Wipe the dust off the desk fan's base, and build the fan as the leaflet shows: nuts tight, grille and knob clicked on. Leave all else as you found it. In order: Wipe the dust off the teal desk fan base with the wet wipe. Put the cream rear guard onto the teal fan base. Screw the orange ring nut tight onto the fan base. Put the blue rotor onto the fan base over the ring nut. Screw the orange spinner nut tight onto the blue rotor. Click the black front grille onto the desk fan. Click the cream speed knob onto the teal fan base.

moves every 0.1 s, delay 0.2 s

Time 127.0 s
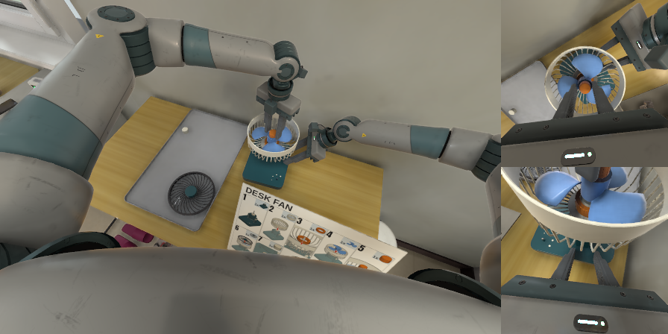C561 R537676360442580512520500598046e633587299 L520641362500600500581500441038e438556351 E506560

L499500500500427500500
L499500500500427500500e501502500
L499500500500428499500
L499500500500440499500
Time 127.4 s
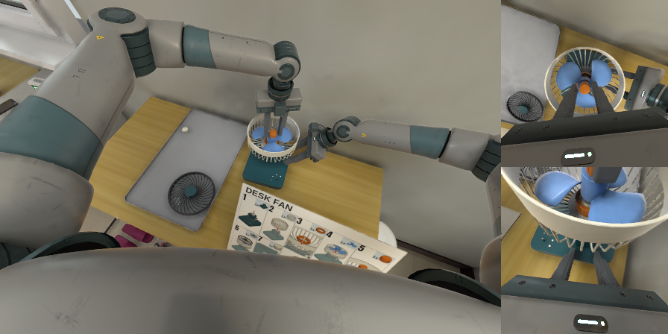C561 R537676360442580512520500598046e633587299 L520641362500600500598500518038e438557351 E506560

L499500500500461500500
hold
L499500500500493500500
L499500500500498500462
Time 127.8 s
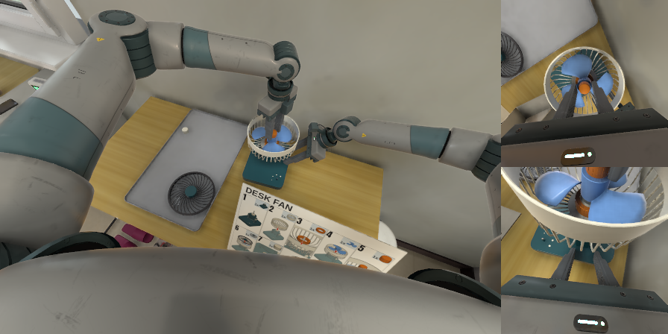C561 R537676360442580512520500598046e633587299 L520641362500600500565500576038e437558351 E506560

hold
hold
hold
hold
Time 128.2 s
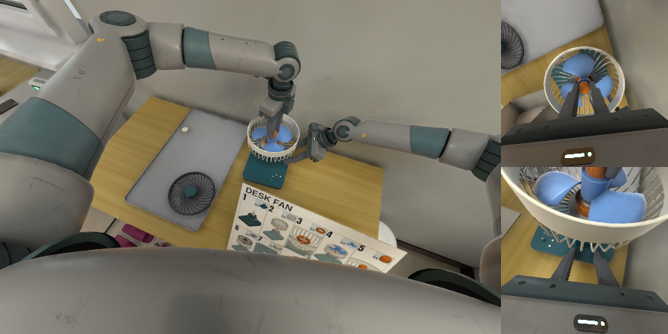C561 R537676360442580512520500598046e633587299 L520641362500600500560500580027e437558351 E506560

hold
L499500501500523500500
L499500501500545500500
L499500500500563500500e500497500
L498500500500570500500
L498500500500572500500
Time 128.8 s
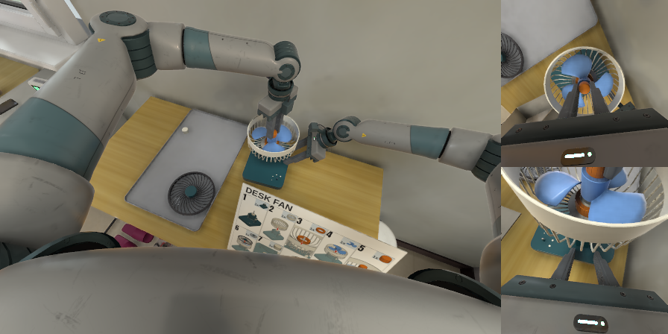C561 R537676360442580512520500598046e633587299 L520641362500600500574500567026e437558351 E506560

L498500500500573500500e500497500
L498500500500573500500
L498500500500573500500
L498500500500573500500e500497500
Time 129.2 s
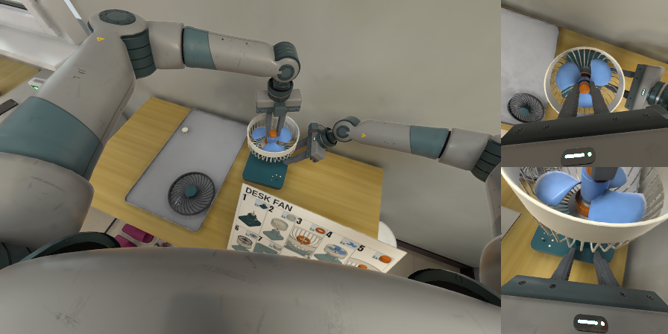C561 R537676360442580512520500598046e633587299 L520642362500600500600500495026e437557351 E506560

L498500500500573500500
L498500500500573500500
L498500500500574500500e500498500
L497500500500574500500
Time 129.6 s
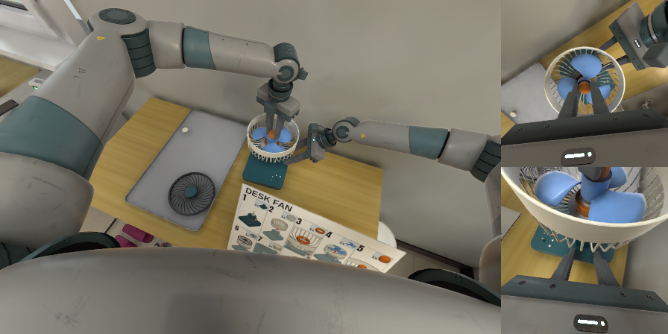C561 R537677360442580512520500598046e633587299 L520642362500600500565500424026e437557351 E506560

L497500501500573500500
L497500501500573500500e501497500
L497500501500573500500
L497500501500573500500
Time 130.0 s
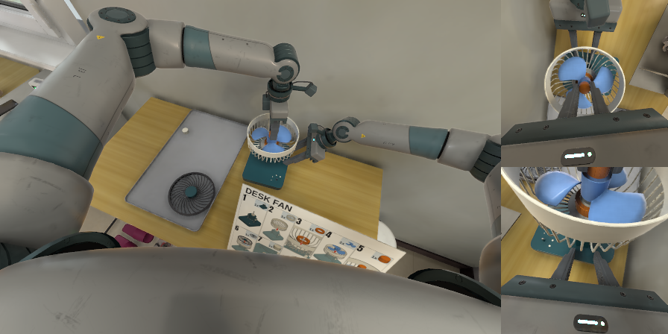C561 R537677360442580512520500598046e633587299 L520642362500600500489500401026e437557351 E506560

L497500501500573500500
L497500501500573500500e502497501
L498500501500573500500
L498500502500574500500
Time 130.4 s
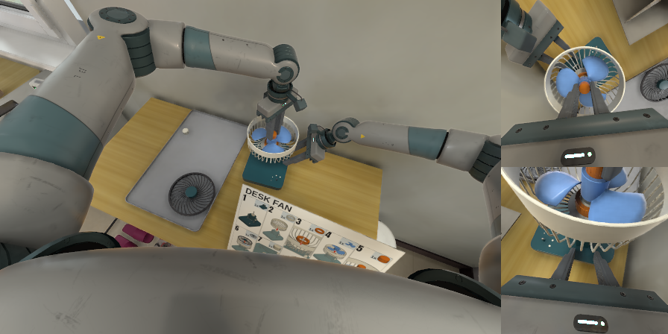C561 R537678360442580512520500598046e632588300 L520643362500600500420500440026e438557351 E506560

L498500502500574500500e502498500
L498500502500574500500
L498500502501570500500
L498500501501552500500
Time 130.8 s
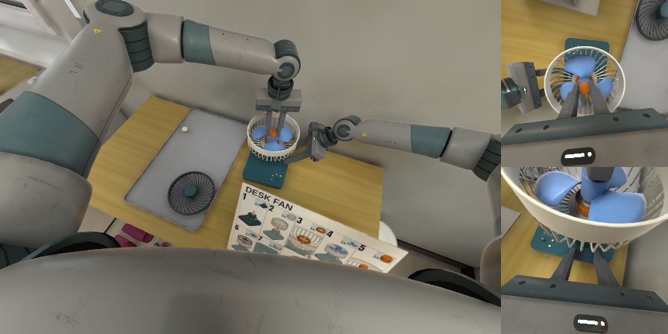C561 R537675360442580512520500598046e633586300 L520641362500600500401500517026e438554351 E506560

hold
hold
hold
hold
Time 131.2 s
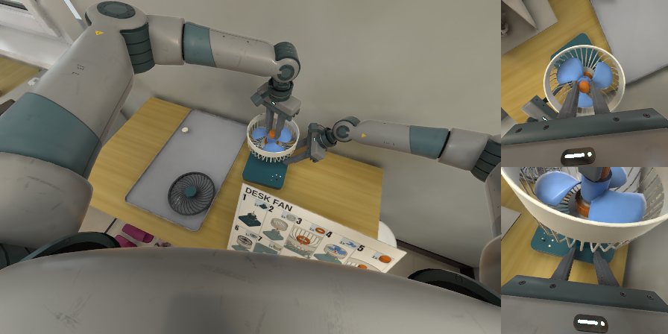C561 R537677360442580512520500598046e633587299 L520642362500600500428500570028e438555351 E506560

hold
L497500500500502501515
hold
hold
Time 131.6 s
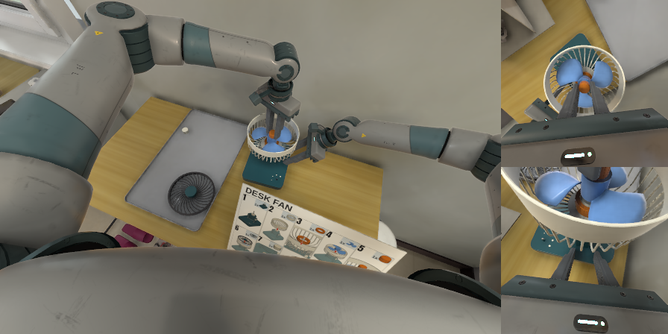C561 R537677360442580512520500598046e633587299 L520642362500600500431500572027e438555351 E506560

hold
hold
hold
L499491500
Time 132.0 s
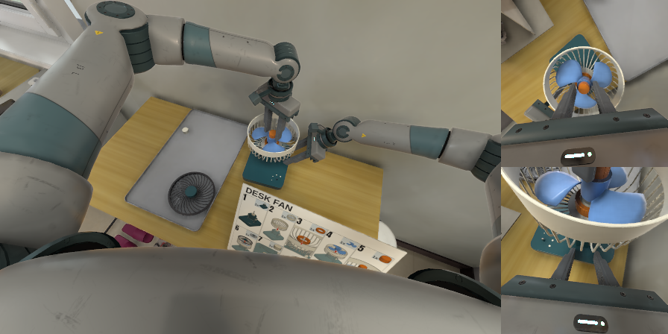C561 R537677360442580512520500598046e633587299 L520642362499600500432499573042e438554351 E506560

L498481500
Re495507502 L490467496500495499500e489477500
L480460490499489499500
L463467482499484500500
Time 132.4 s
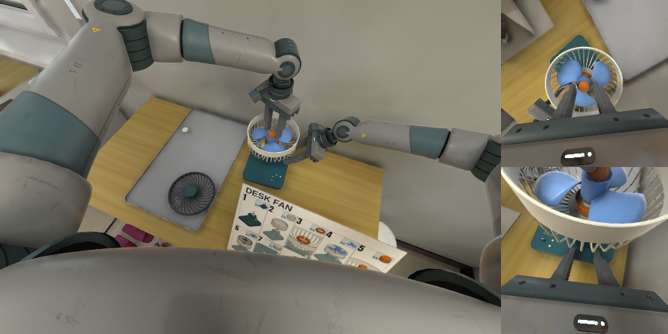C561 R537677360442580512520500598046e633587299 L520638362499600500432499573042e438553351 E506560

L448481474499481500504
L438498470500479500500
L435510468500479500504e440501488
L436519467499479500500
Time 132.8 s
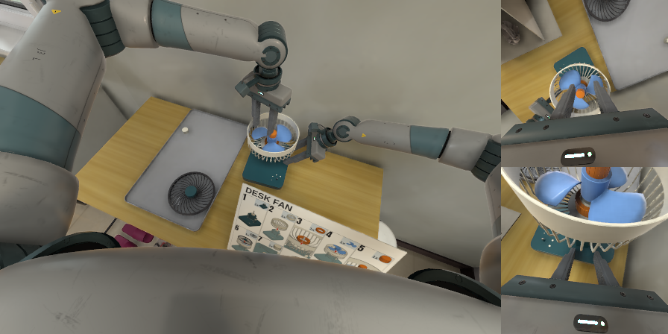C561 R537676360442580512520500598046e633587299 L508629356500600500420500560046e427545350 E506560

L437525468499479500504
L438529468499479500500
L439532469499479501504
L440535469499479501500
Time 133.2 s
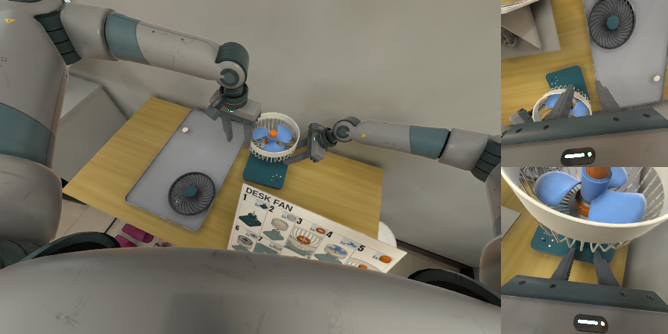C561 R537677360442580512520500598046e633587299 L488635346500600501408500540054e407547346 E506560

L442537470499479500500
L443540471499479500500
L444541472500479500500
L446544472500479501500e453526465
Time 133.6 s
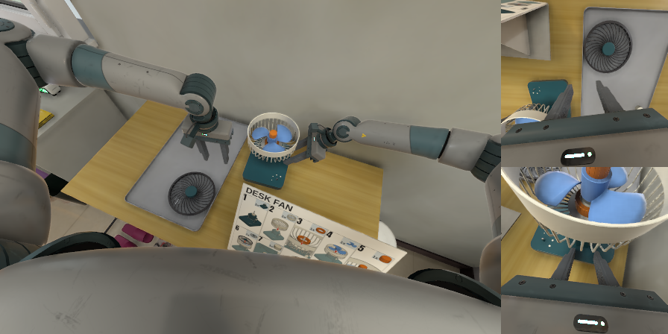C561 R537677360442580512520500598046e633587299 L469646337500600500401500517058e389555338 E506560

L449547473500479501503e457527464
L455549476500480500500e465526466
L461549480500481500500
L472542486500485500500
